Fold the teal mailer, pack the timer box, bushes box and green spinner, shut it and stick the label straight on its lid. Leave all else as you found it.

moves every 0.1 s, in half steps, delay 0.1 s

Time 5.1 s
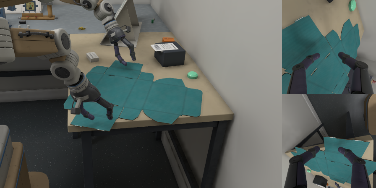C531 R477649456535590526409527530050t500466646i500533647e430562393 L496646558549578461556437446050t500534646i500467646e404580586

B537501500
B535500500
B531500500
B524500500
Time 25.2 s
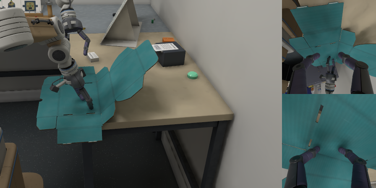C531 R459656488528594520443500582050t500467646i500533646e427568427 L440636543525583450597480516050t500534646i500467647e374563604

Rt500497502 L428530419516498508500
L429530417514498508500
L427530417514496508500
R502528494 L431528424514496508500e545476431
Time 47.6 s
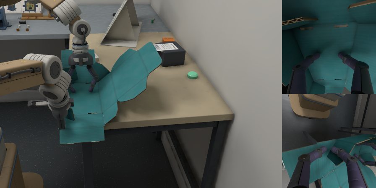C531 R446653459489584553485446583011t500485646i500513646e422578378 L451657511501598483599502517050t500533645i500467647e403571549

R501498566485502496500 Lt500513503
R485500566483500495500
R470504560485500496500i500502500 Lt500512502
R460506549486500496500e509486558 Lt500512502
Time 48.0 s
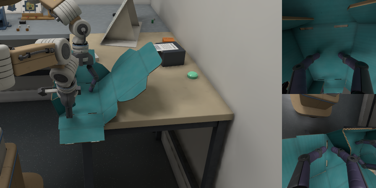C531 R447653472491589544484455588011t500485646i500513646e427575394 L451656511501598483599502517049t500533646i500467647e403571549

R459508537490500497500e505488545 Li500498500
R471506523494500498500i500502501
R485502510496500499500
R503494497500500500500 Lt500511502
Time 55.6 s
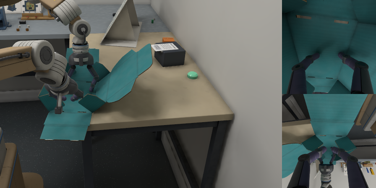C531 R449636462499577564400500498012t500485646i500514647e417571373 L452657511502599483599501517051t500533646i500466646e402571549

hold
Rt500495501i500504501
Rt500473505i500526505
Rt500442499i500559499 Lt500506502i500499500
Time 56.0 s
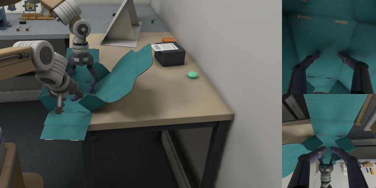C531 R449636462499577564400500498014t500485646i500515647e417571373 L451657511501598483599502517051t500534646i500466647e403571549

Rt500427483i500576484
Rt500444478i500563476
Rt500469481
Rt500490492 Li500500501
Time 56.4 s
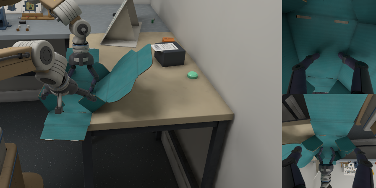C531 R449636462499577564400500498126t500411636i500588640e417571373 L452657511502598483599501517051t500533646i500466647e403571549

Ri500505496
Rt500494494 Lt500506502
Rt500498497
Li500501500
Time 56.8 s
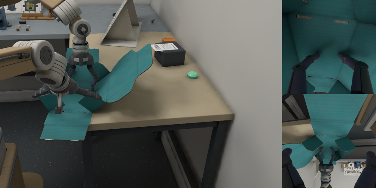C531 R449636462499577564400500498126t500400629i500602629e417571373 L451656511501598483599502517050t500534646i500466647e402571549

R500510508501498498500 L492512500
R500530516502494499500 L492502500t500505502
R499552527506490500500 L491488502498504506500
R500570533510486501500 L490474506499508504500t500504501
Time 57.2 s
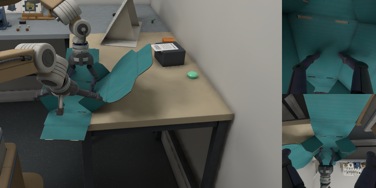C531 R449639464498576565400500496126t500399626i500602629e418573374 L451656511501599483599502517051t500535647i500467647e402571549

R500574533513486499500 L485474510499516502500t500500499
R502564525515492500500 L479492515499524502500t500496499
R502548525512496501500 L481512516499522502500t500496499
R500528531 L489524510t500497499
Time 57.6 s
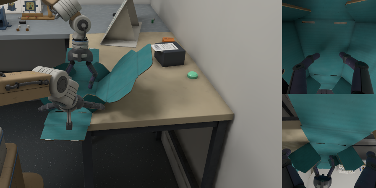C531 R450654470491570570401500487126t500399626i500602629e423583378 L449653512497598483600504506053t500536647i500467647e402568551

R495510536503498497500 L495526503
R486496531502498494500 L498522501
R478490521503502490500e503492503 L493520502
R473484518501508488500e494490490 L491520502t500503501
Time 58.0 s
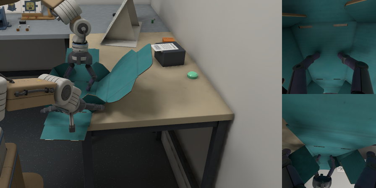C531 R449658476491568572401502486126t500399626i500602629e425587382 L449657513497598483600503501048t500531645i500467647e402570552

R475486518501512488500
R482486522500514492500 Lt500503502
R489490518502512494500t500499500 Li500499500
hold
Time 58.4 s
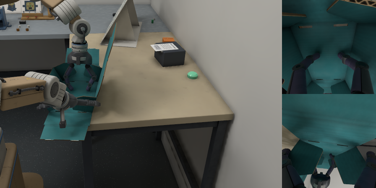C531 R446656479502568573400509495126t500399626i500602629e424586380 L449657513498598483600502501048t500532645i500467646e402570552

Lt500504502
Lt500505503
hold
R499492504498498499500i500494504 Lt500506503
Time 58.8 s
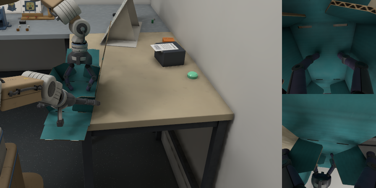C531 R445655480505567574400509498126t500397626i500602629e423586380 L449657513499598483600502502048t500531645i500466646e402570552

R499486502498498501500 Lt500507503i500501501
R502482501499498504500t500502501i500501500
R504482501t500507505i500498502 L491520502t500508503
R504482499499498504500t500511507i500490507 Lt500509502
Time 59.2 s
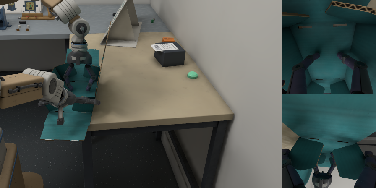C531 R445654480503568573400507498126t500398626i500601630e424585380 L449656513499598483600501502048t500531646i500467647e402570552

R504482499499500504500t500512508i500482512
R504482499499500504500i500483510 L491510504t500510502i500501500
R504482501501500504500t500509506i500484508 L492490506
R503484503499500504500t500514509i500483506 L493462513499502502500
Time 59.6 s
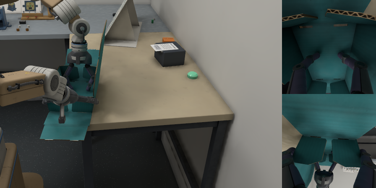C531 R447651479501568573400504497126t500409633i500587639e423584380 L448656514498598483600502501050t500533647i500467647e402569552

Rt500509507i500493502 L491432518499506496500
R496494499t500505504i500498500 L485410527497514489500t500496499e472436544
Rt500501501i500502499 L480400536495522480500t500494498e458426565
R498498499500498500500 L480406544495528474500t500494498
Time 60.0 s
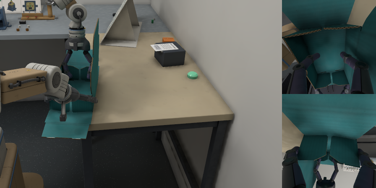C531 R447650479500568573400502497126t500415639i500582641e423583380 L447642518503598481600496494054t500538648i500467647e398560558

R504498501500496500500t500499500i500501500 L480414553495530472500
R510498501500494500500t500499500i500501500 L481428565498538468500
R514498502500492500500t500499500 L480452577503546464500
R516498500500490500500 L479470586506552460500
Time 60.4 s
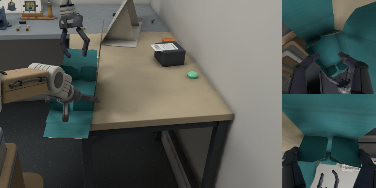C531 R448650479498568573400502495126t500413638i500585639e424583381 L444627528517596477594477475050t500534646i500467647e386548576

R518498501500488500500i500499500 L479478588507552458500
R518498501500488500500t500501500 L479482588509552459500
R518498501500488500500i500499500 L479488588511552459500
R515498500498490499500i500500501 L484512583515552460500e437554581
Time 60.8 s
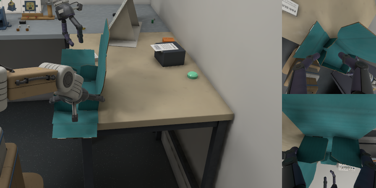C531 R453650479491568573401502486126t500412637i500586638e425583384 L441621548538588471563452438050t500534646i500467647e370548597

R510498501498494499500i500500501 L492544578521550460500e451578574
R506496500500496500500t500501501 L497568576525550459500e460594566
Ri500498501 L497574574527548460500e457590553
L497568567526544463500e456582542
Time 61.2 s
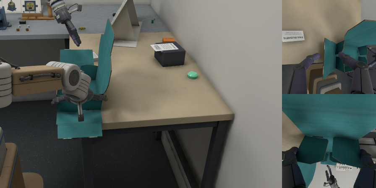C531 R455650479488568572402502481126t500411637i500588638e426582387 L440631564550580467521451415050t500534646i500467647e357563613

L495558557523538469500e461574531
L499538537514526477500e475544516
L497516518507512489500e490518506
hold
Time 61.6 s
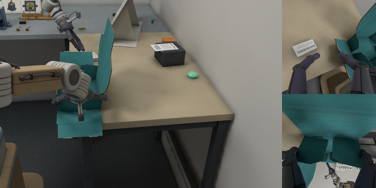C531 R455650479488568572402502481126t500411637i500588638e426582387 L439642575557574464492461408050t500534646i500467647e348577620

R499498498
hold
L499498498
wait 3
L489496503500498500500
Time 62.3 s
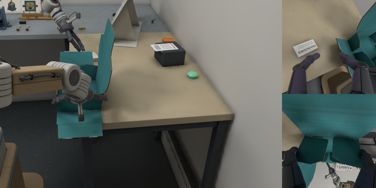C531 R455650479488568572402502481126t500411637i500588638e426582387 L439642575557574464492462408050t500534646i500467647e348578620

L480496507
R497498497 L484496506501498498500
L491496502
R499498498
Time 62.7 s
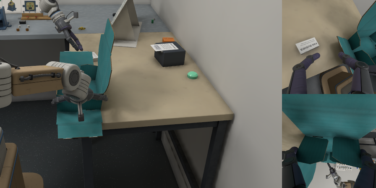C531 R455650479488568572402502481126t500411637i500588638e426582387 L437642577558573465492462408050t500534646i500467647e345579621

hold
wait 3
L496496499
hold
hold
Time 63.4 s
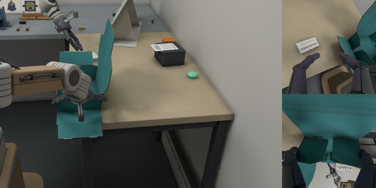C531 R455650479488568572402502481126t500411637i500588638e426582387 L437642577558573465493462408050t500534646i500467647e345579621

hold
L495506505501510488500t500503500i500497500
L490516508500522475500
L490526499499526473500
L495528486498522475500
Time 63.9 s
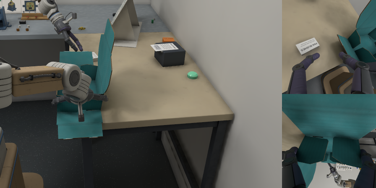C531 R455650479488568572402502481126t500411637i500588638e426582387 L436644578561569461483463409054t500536646i500466647e341582622

L505522474500512484500
L513508468500502492500
L527480468499492502500
L539454469500482508500
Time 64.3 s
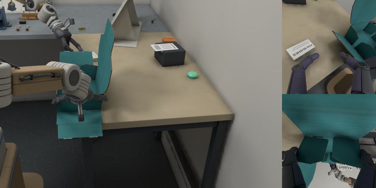C531 R455650479488568572402502481126t500411637i500588638e426582387 L437649573565561454469466411055t500537646i500465647e341586622

L545442464501478513500
L543444455501480513500
L536450443502484507500
L529456437506488502500
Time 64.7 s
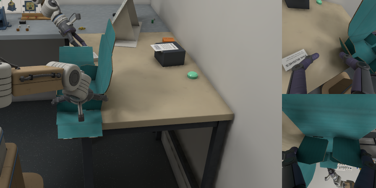C531 R455650479488568572402502481126t500411637i500589638e426582387 L446639566566566463484464408055t500537646i500464647e353578619

L524460432509490498500
L522466433509492498500
L518476432510490501500
L516484432514488502500
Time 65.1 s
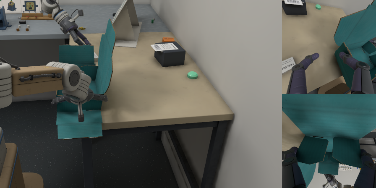C531 R455650479488568572402502481126t500411637i500589638e426582387 L452631553568568471491469405055t500536646i500464647e366570612

L512494433518484503500
L508504432520482503500
L503520435524478502500
R498496501501498498500 L500536444527476501500
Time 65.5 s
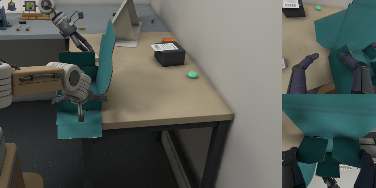C531 R455650479488568572402502482126t500411637i500588638e426582387 L455630540569571487502480402053t500534646i500464647e382560594

L499550458526476496500t500504501
L495558474522480495500e550512373
L494554490514486493500t500504501e532518411
L493544502510492494500t500503501
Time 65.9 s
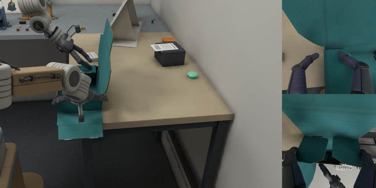C531 R455650479488568572402502481126t500411637i500588638e426582387 L455638531570571508516495401054t500535646i500464647e396558566

L494530507
hold
Lt500501500
hold
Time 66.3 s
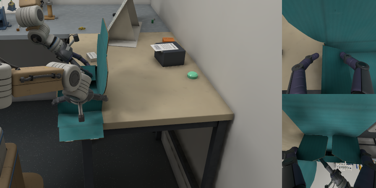C531 R455650479488568572402502481126t500411637i500588638e426582387 L455646531572568515520500402057t500538647i500464647e399561559

Lt500495500i500505500
R496498501t500501500i500499500 L497506503499498504500
R495498503t500499499i500501499 L498512508498496506500t500495500i500505500
Rt500498498i500502498 L497514510498494506500t500499499i500506499
R497496505t500498499i500502499 L500514508498494506500i500506499
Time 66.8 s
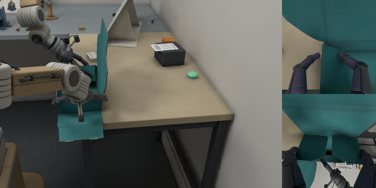C531 R455650479488568572402502481126t500411637i500588638e426582387 L455647531570569515521500402049t500534647i500469647e399562559

R497496505500498500500 L498514506498496506500i500505500
L498514508500496506500i500504500
L498514508500496506500i500504500
L498514506498496506500i500505500
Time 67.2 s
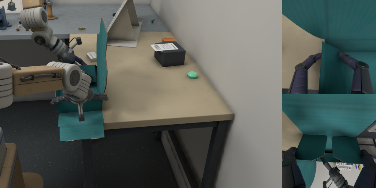C531 R455650480487568572402502480126t500409635i500590636e427582388 L455650533567572517525500403043t500534646i500475646e399564559

L498514506499496504500i500505500
L500512508499496504500i500504500
L500514508498496506500i500505500
L498512508498496506500i500505500
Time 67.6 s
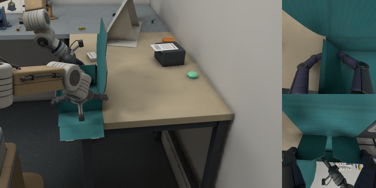C531 R455650480487568572402502480126t500409636i500590637e427582388 L455653534564575518528500404038t500535646i500480646e400566560

Rt500501500 L498506506
L497500503500498500500i500505500
L498498501i500501499
Lt500485497i500518492
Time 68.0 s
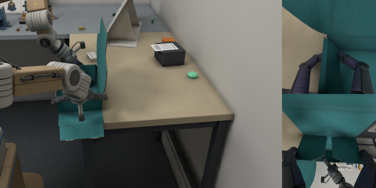C531 R455650480487568572402502480126t500410636i500590637e427582388 L455655535562576519530500405034t500535646i500484647e400567560

Lt500472492i500535480
L498496499t500465486i500543469
Rt500500501 L498494499500500500500t500471488i500538473
Ri500497501 Lt500472487i500539472
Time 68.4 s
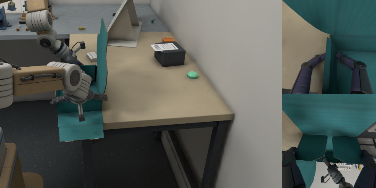C531 R455650479487568572402502480126t500410635i500592635e427582388 L455656535561576520530500405014t500524644i500493643e401567560

Rt500506503i500490505 L497494497t500478490i500534477
Rt500505502i500493504 L497494497
Rt500507504i500492505 Li500534475
Rt500504503 Lt500477489
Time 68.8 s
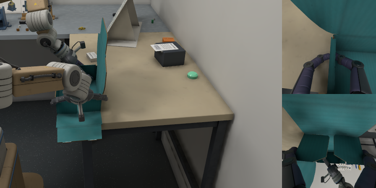C531 R455650479487568572402502480126t500411636i500591635e427582388 L455655535561577520530501405003t500518642i500498642e400567560

hold
hold
L497494495502496494500t500479490i500531478
L497494495504492486500t500485493i500525484
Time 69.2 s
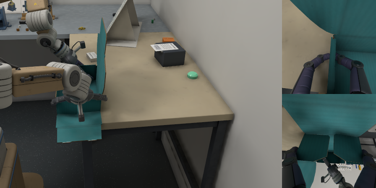C531 R455650479487568572402502480126t500412638i500590636e426582387 L455655535561577520530501405003t500517643i500498642e400567560

Rt500502501 L496496493505492483500t500488495i500521488
L495498495504492485500t500491497i500518491
Ri500495503 L495502495503494490500t500492497i500516492
Rt500501501i500496502 L497506497t500493498i500514493
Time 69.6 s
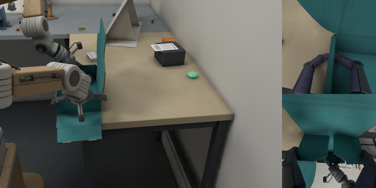C531 R455650479487568572402502480126t500412637i500589637e426582387 L455655535567570526535501406004t500518643i500497643e402568554

Ri500497502 L497508497t500494498
L499510498t500495498i500513493
Rt500501501i500497502 L498512499i500512494
Rt500501500i500497501 L496516499
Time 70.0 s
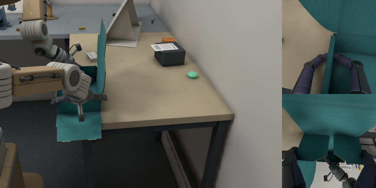C531 R455650479487568572402502480126t500411637i500590636e427582388 L455656535567569527537501407005t500518644i500497644e402570552

Rt500501500i500498501 Lt500496498
Ri500499500
Rt500503502i500495503 Lt500496499
Rt500504503i500493504
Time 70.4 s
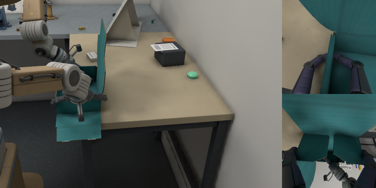C531 R455650479487568572402502480126t500411636i500590636e427582388 L455657535567569528537501407005t500519643i500497644e402571552

hold
hold
Ri500494504
Ri500493504
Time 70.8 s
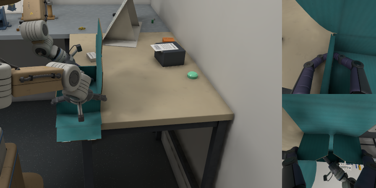C531 R455650479487568572402502480126t500413638i500588637e427582388 L455657535567569528537501407005t500519643i500497644e402571552

R498498501500500500500
hold
Rt500503502
hold
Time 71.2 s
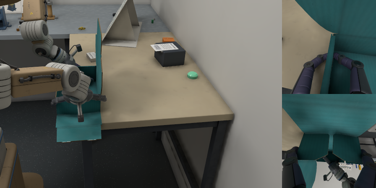C531 R454650479487568572402502480126t500413638i500587637e426583387 L455657535567569528537501407005t500519643i500497644e402571552

R498498501t500502501
Ri500493504
Rt500502501
Ri500493504
Rt500503502 Li500511494
Rt500501501i500497502 L498508499t500498499i500505497
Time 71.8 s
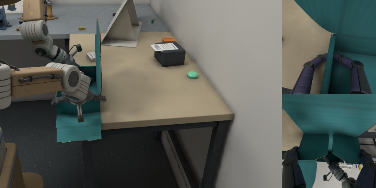C531 R454650479487568572402502480126t500414639i500587638e426583387 L455657535567569528537501407005t500519643i500497644e402571552

Rt500499500i500501500 L498504499t500501500i500500501
Rt500497498i500502498 L498496499t500503500i500498500
Rt500495496i500504497 L496486501t500505500i500497500
R501494490t500491492i500508495 L496474501t500513501i500480500
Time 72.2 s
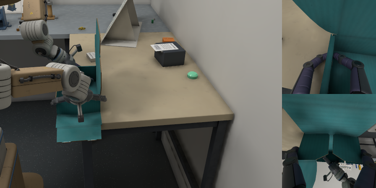C531 R455650479487568572402502480126t500413639i500589637e426583387 L455657534567569527537501407007t500519643i500495645e402570552

R504490470 L494464500t500519502i500469501e490466491
R506486454i500504497 L490450499t500514502i500474502e484450492
R506488446i500501499 L486436498t500504501e478442496
R507488444 L486434498e472440495
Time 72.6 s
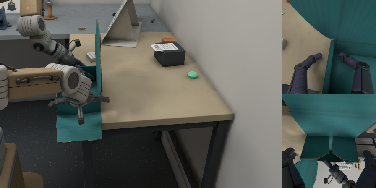C531 R456649473487568572402502480126t500404631i500596633e425581384 L454650534568568527537501407051t500537645i500470646e400563551

R508488446 L485442500e474448495
R506490460 L489462501e484470500
R502494484
hold
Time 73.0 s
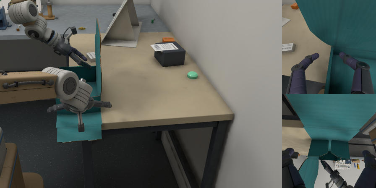C531 R458647463487568572402502480126t500404630i500595633e422580378 L452639534568568527536500407055t500536646i500465646e395552550

R498498501
hold
hold
hold
R497496503
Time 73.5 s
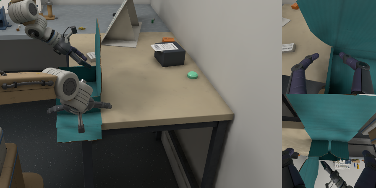C531 R458647462487568572402502480126t500404630i500595633e422580377 L452638534568568527537501407055t500536646i500465646e395552550

L497498503
hold
hold
R496498501499498498500t500499500i500498501 L496496499498498499500
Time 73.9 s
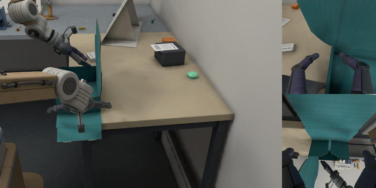C531 R458647462487568572402502480126t500404630i500595633e422580377 L452638534568568527537501407055t500536646i500465646e395552551

R492498490495488486500t500510509i500488509 L488488491486492505500
R487496478490478475500t500511509i500488509 L478480480470484511500
R482496466485468463500t500513510i500490507 L469472469457476515500
R478496459483462454500t500513508i500485507 L464466464447470519500
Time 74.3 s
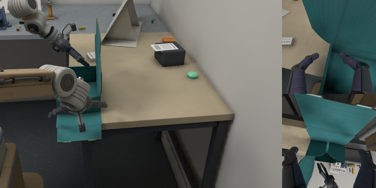C531 R457647460488571569404510472126t500411637i500587639e421577377 L450637532564573524542493410055t500536646i500464646e394551553

R476496457482458452500t500512507i500485506 L463464461444468523500
R477496455480458451500t500511504i500488504e479476478 L463466461444468523500
R477498455480458451500t500508502i500489502e477480477 L474476466450464524500
R476498457479458453500t500506500i500487500e478486475 L489490472458460526500
